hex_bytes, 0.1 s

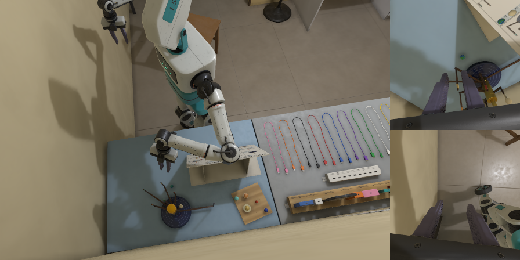R -516 1094 1108, 0 100 0, 100 0 5, 52. L -219 1200 316, -11 95 -29, 93 0 -36, 28. Base. Camera 1395, -5 91 41, 100 5 0

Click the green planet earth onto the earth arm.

80080080080080080098B83D81785E747790650C7F800800800
